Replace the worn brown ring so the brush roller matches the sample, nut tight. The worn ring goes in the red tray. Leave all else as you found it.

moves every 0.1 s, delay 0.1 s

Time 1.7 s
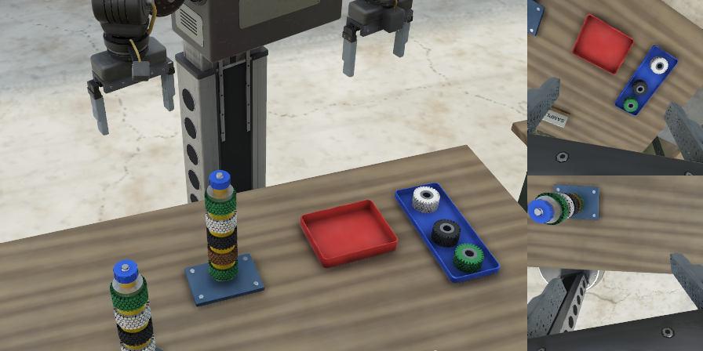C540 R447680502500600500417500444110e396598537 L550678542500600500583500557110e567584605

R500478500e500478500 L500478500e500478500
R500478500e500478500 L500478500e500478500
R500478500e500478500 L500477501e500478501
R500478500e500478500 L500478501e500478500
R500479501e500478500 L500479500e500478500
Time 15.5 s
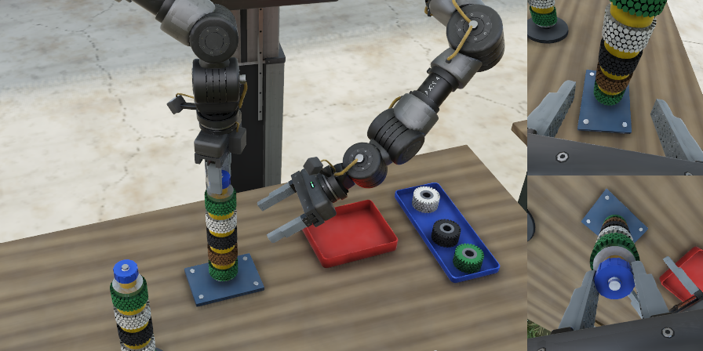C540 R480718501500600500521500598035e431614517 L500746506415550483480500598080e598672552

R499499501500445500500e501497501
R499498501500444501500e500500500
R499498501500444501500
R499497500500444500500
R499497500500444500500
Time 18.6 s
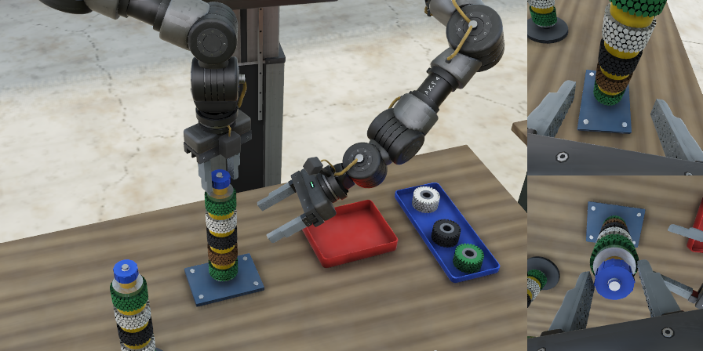C540 R480717502501600500584500554047e425624515 L500746506415550483480500598080e598672552

R500500500500556501500
R500500501500556500500e500501500
R500501501500555500500e500496501
R500501500500556500500
R500500500500557500500e500504499
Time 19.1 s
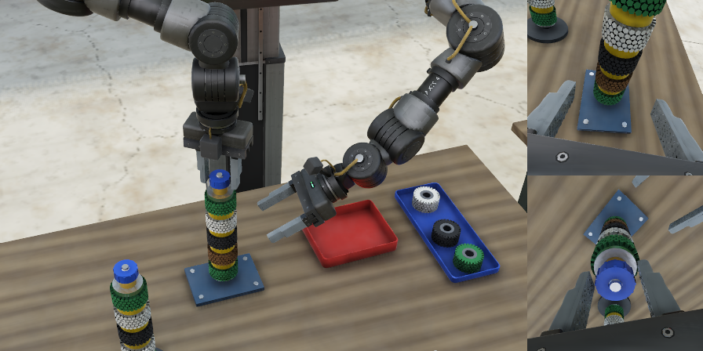C540 R480717502500600500592500460047e426624515 L500746506415550483480500598080e598673552

R500500500500556500500e500499500
R500500500500556500500
R500500501500556500500e501500500
R500500500500557500500e501498500
R500500500500555500500
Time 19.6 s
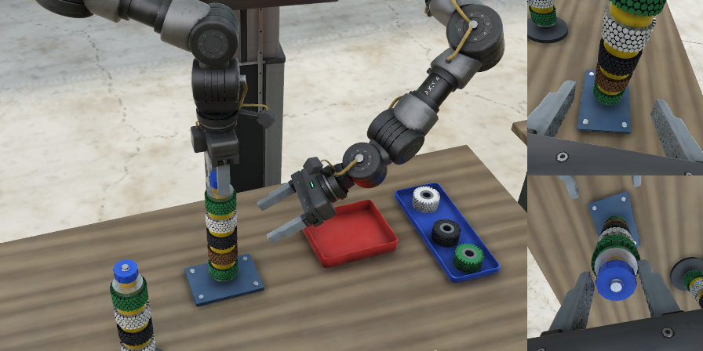C540 R480717502500600500515500401047e425625515 L500746506415550482480500598080e598672552

R500500501500555500500e500501500
R500500500500556500500e500499500
R500500500500556500500
R500500500500555500500e497508499
R500501500500553500500
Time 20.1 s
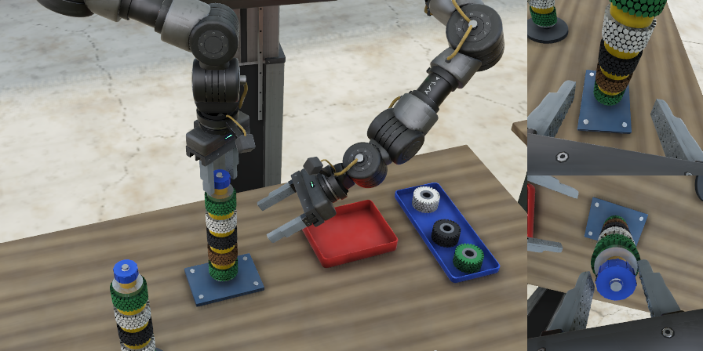C540 R480718502500600500426500433047e426625515 L500746506415550482480500598080e597672552

R500500500500535500500
hold
R500500500500502500500
R500500501500500500460
R500500501500500500460
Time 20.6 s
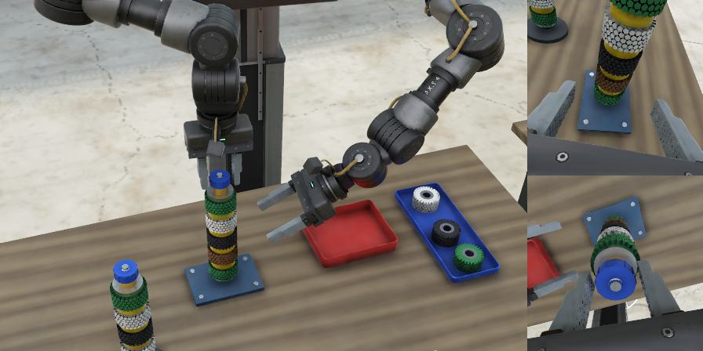C540 R480718502500600500403500477047e425628515 L500746506415550483480500598080e598672552

R500500500500500500460
R501500500500500500490
R501500500500499500490
R501500500500499500490
hold
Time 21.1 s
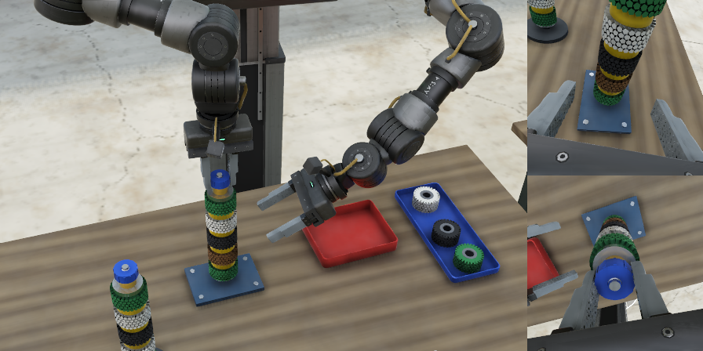C540 R480718502500600500403500477034e425628515 L500746506415550483480500598080e598672552

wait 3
R501500500500478500500e502492501
R501500500500456500500
R501499500500444500500
R501499500500444500500
R501499500500443500500e504488502
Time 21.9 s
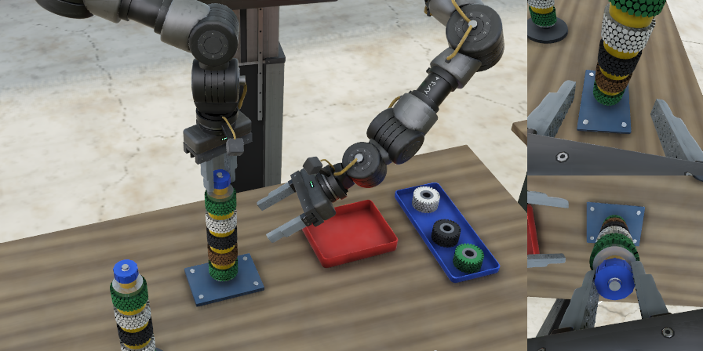C540 R480718502500600500425500434034e426625515 L500746506415550483480500598080e598672552

R502500500500444500500
R502500501501444500500
R502500501501443500500
R502500501501443500500e506488502
R502500501501443500500
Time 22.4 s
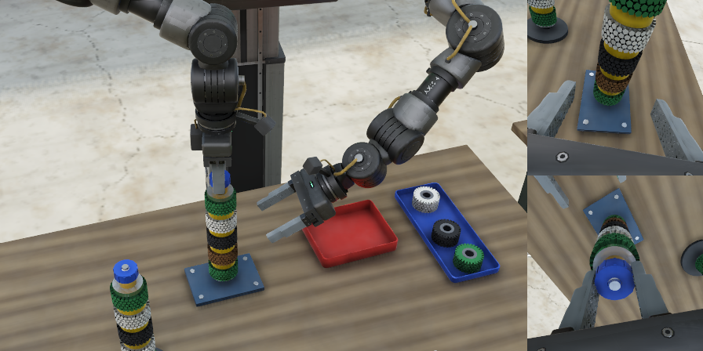C540 R480718501500600500524500403034e428619516 L500746506415550483480500598080e598672552

R502500502501444500500
R502500502500443500500e507488503
R502500502500444500500
R501500502500442500500e503496501
R501500503500443500500
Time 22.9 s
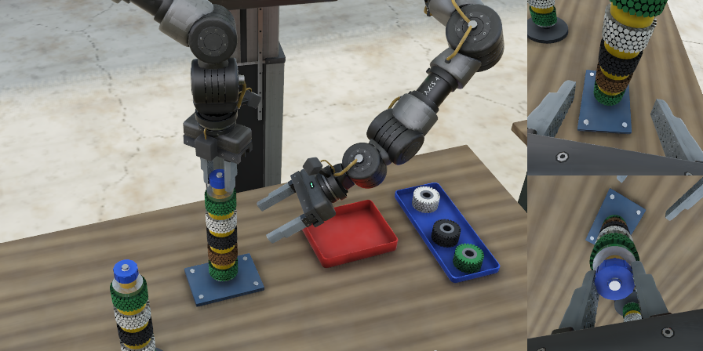C540 R480718501500600500591499458034e430614517 L500746506415550483480500598080e598672552

R501500503500443500500e501501500
R501500503500444500500e501501500
R500500503500444500500
R500500503500444500500e500503499
R500500502500443500500
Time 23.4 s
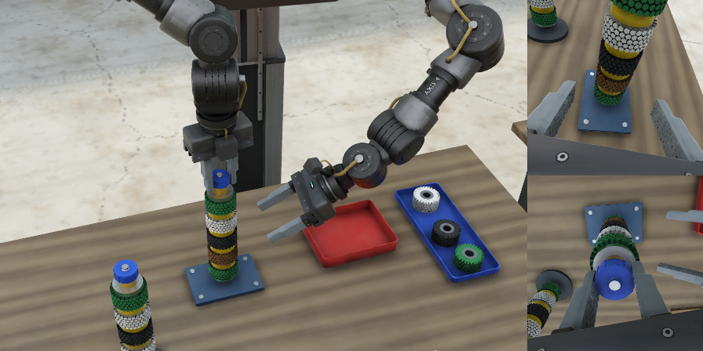C540 R480718501500600500579500561034e431614517 L500746506415550483480500598080e598672552

R500500502500443500500e499504499
R499500502500444500500
R499499502500444500500
R499499502500444500500e500500500
R499498501500444500500
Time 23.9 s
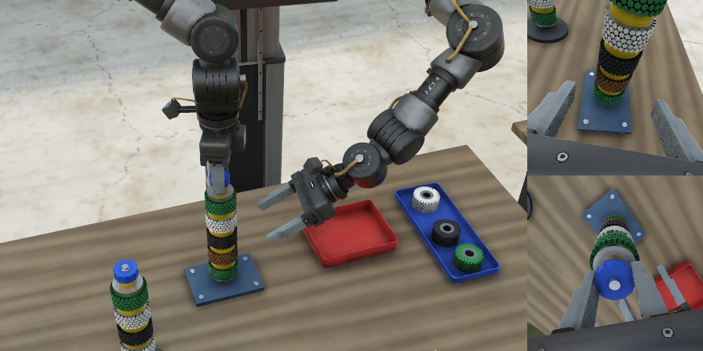C540 R480718502500600500491500600034e431613518 L500746506415550483480500598080e598672552

R499498501500444500500e498503499
R499497501500444500500
R499497500500444500500
R499497500500443500500
R500496500500447500500
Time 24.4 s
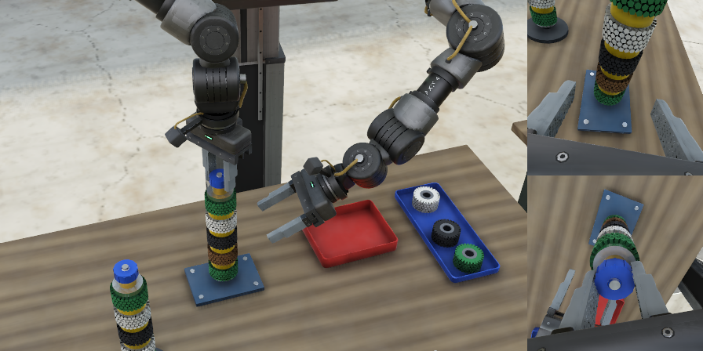C540 R480717502500600500411500546034e432612518 L500746506415550483480500598080e598672552

R500496500500466500500
hold
hold
hold
R500496500500500500513
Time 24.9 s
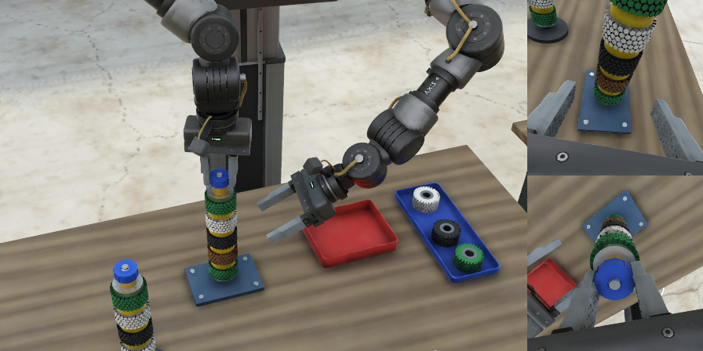C540 R480717502500600500400500508034e433610519 L500746506415550483480500598080e598672552

hold
hold
hold
R500501500500512500500
R500501500500533500500
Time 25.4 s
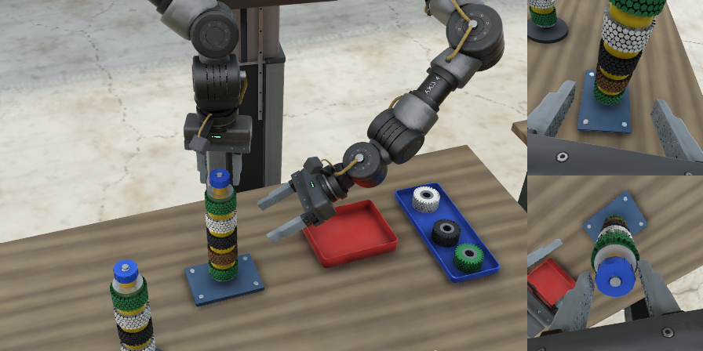C540 R480716502500600500400500509047e433609519 L500746506415550482480500598080e598672552

R500501500500549500500
R500501501500556500500
R499500501500556500500
R499500500500555500500
R500500500500556500500e496509498
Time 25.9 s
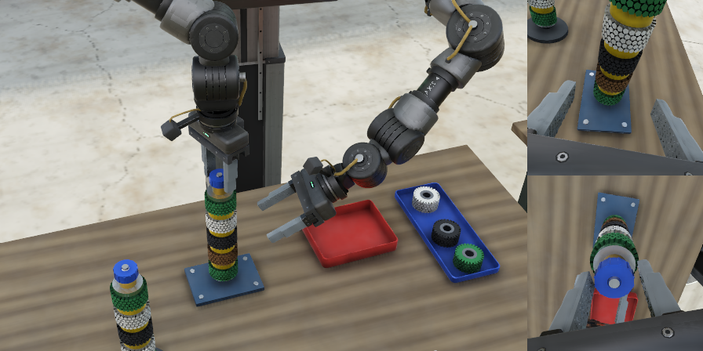C540 R480716502500600500444500583047e430615517 L500746506415550483480500598080e598672552

R501500500500555500500
R501500500500556500500
R500501501500556500500
R500500500500557500500
R500500500500556500500e497507499
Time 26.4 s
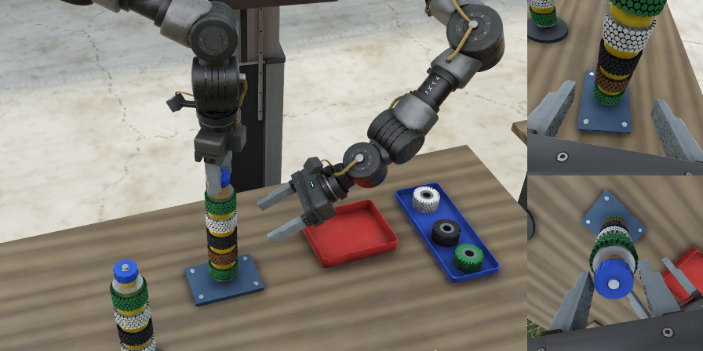C540 R480717502500600500548500588047e426621516 L500746506415550483480500598080e598672552

R500500500500556500500
R500500501500555501500
R500500500500556501500e500503499
R500500500500556500500e501499500
R500500500500556500500
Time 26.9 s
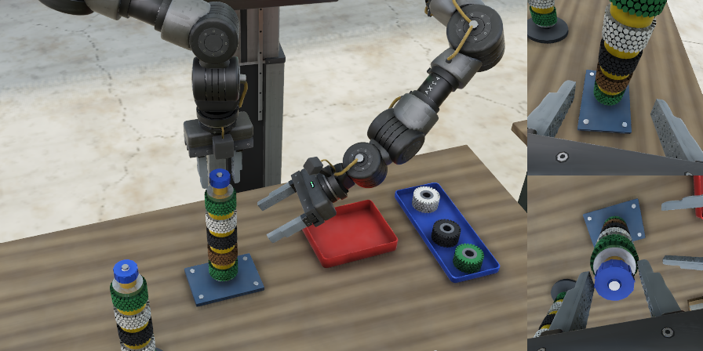C540 R480717502500600500598500518047e426624515 L500746506415550482480500598080e598672552

R499500501500556500500e500500500
R500500500500555500500e501499500
R500500500500556500500
R500500501500556500500e501500500
R500500500500556500500
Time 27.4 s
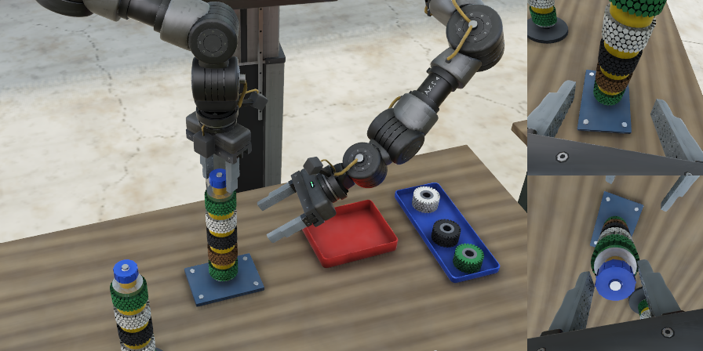C540 R480717502500600500561500421047e425625515 L500746506415550483480500598080e598672552

R500500500500556500500e502496501
R500501501500556500500e502496501
R500500501500556500500
R500499500500556500500e500504499
R499500500500556500500e501499500
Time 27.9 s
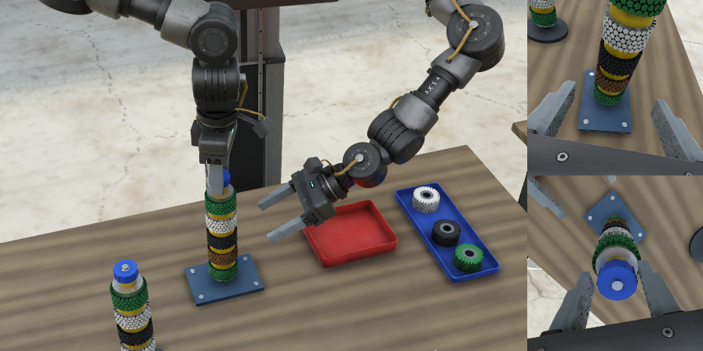C540 R480717502500600500476500403047e426624515 L500746506415550482480500598080e598672552

R500500500500556500500
R500501500500557500500
R500500500500556500500e498508499
R500500500500544500500e501500500
R500500500500523500500
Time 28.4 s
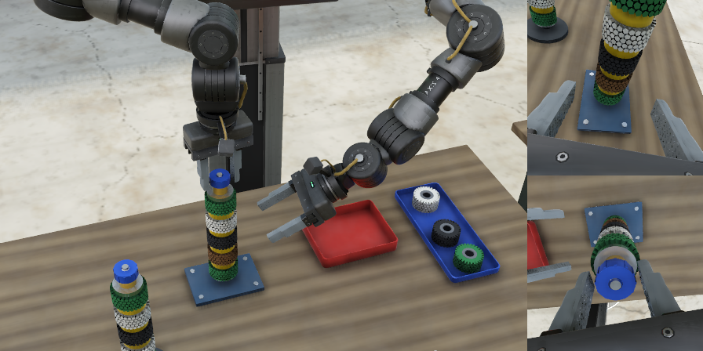C540 R480717502500600500406500466047e425626515 L500746506415550483480500598080e598672552

hold
hold
R500499500500500500460
R500499500500500500460
R500500500500500500460
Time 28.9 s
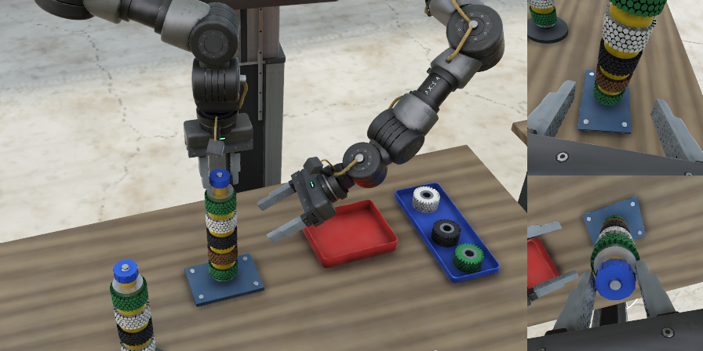C540 R480717502500600500403500477036e425626515 L500746506415550483480500598080e598672552

R501500501500500500490
R501500501500500500490
R501500501500499500490
hold
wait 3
R501500501500478500500
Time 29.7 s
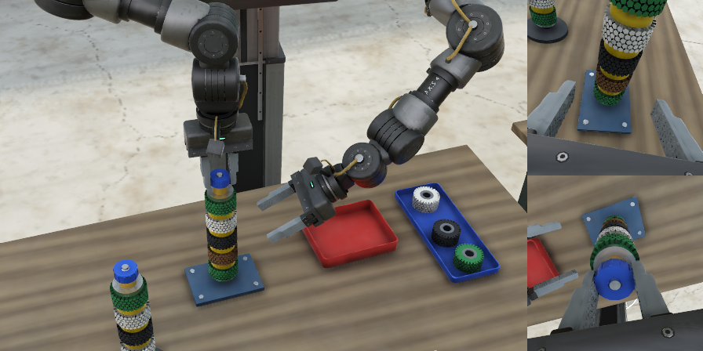C540 R480717502500600500403500477035e425626515 L500746506415550483480500598080e598672552

R501500501500456500500
R501500501500444500500e503488502
R501500501500444500500
R501500501501443500500
R501500501501443500500
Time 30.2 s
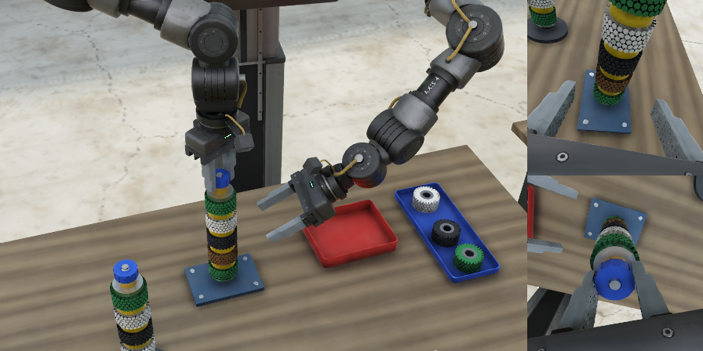C540 R480717502500600500439500421035e426622516 L500746506415550483480500598080e598673552

R501500501500443500500e505488502
R501500501500443500500
R501500501500443500500
R501500501501444500500e506488503
R501500501501444500500
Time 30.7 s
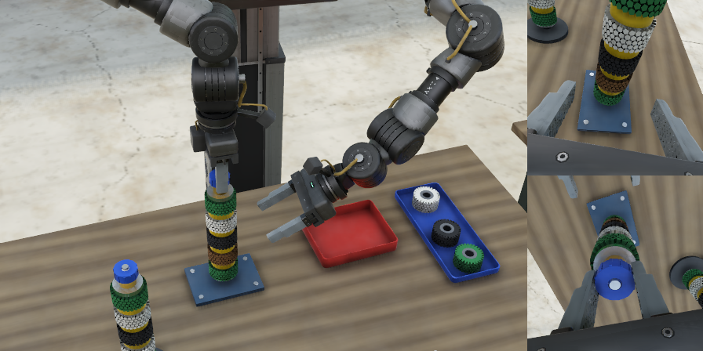C540 R480717501500600500543500410035e429616517 L500746506415550483480500598080e598672552

R501500502500443500500
R501500502500443500500e502497501
R501500502501444500500
R501500502500444500500e500500500
R501500502500444500500e500502499
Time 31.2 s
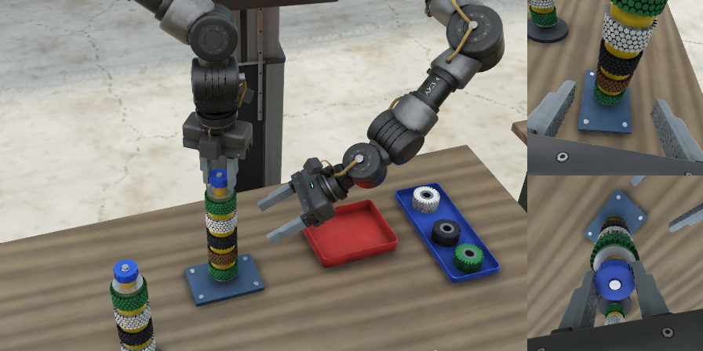C540 R480717501500600500599500487035e431613518 L500746506415550483480500598080e598672552

R501500502500443500500
R500500502500444500500e500501500
R500500502500444500500
R500500502500444500500e499503499
R500500502500444500500
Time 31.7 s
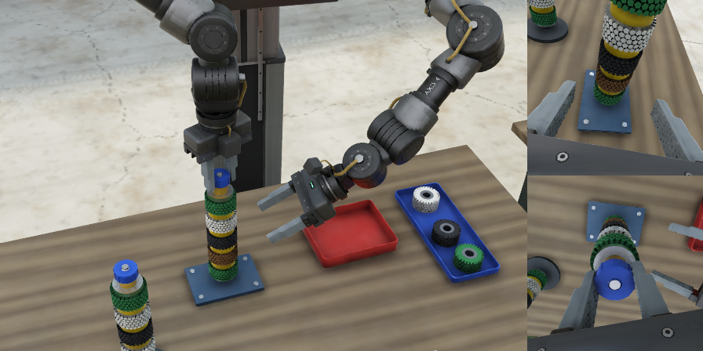C540 R480717501500600500565500576035e431613518 L500746506415550483480500598080e598672552

R500500502500443500500e500503499
R500499501500443500500e500502500
R500499501500443500500
R500499501500445500500e500500500
R500498501500444500500
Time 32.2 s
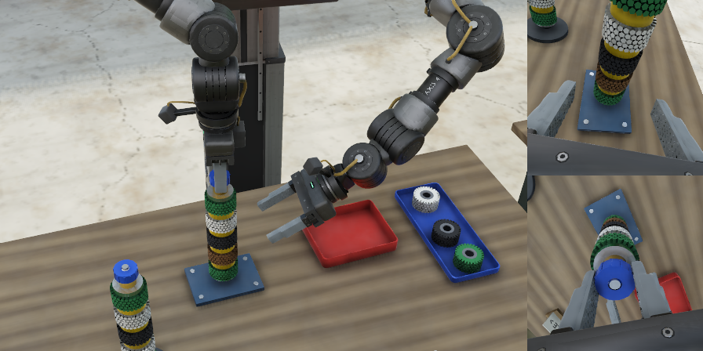C540 R480717502500600500481500598035e431613518 L500746506415550483480500598080e598673552

R500498501500444500500
R500497501500444500500
R500497501500444500500
R500496501500447500500
R500496501500466500500
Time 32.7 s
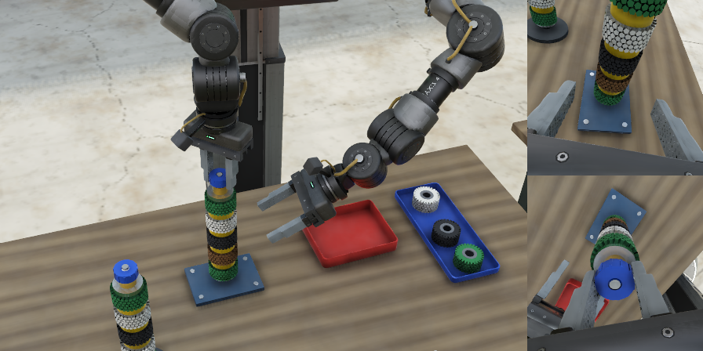C540 R480717502500600500407500537035e433610519 L500746506415550483480500598080e598672552

hold
hold
R500496501500500500500
R500496501500500500512
hold
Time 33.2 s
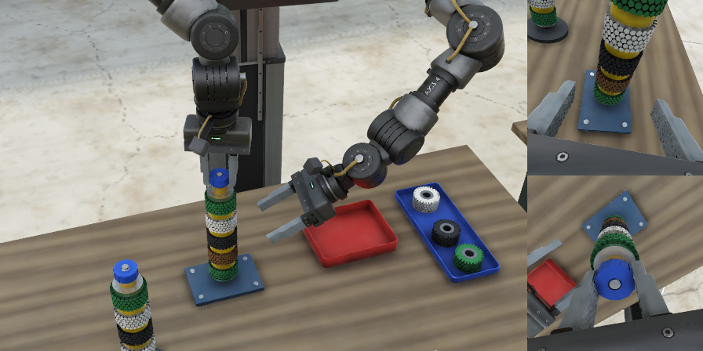C540 R480717502500600500400500508039e434608519 L500746506415550483480500598080e598672552

R500497501
hold
R500501500500504500500
R500501499500522500500
R500501500500542500500
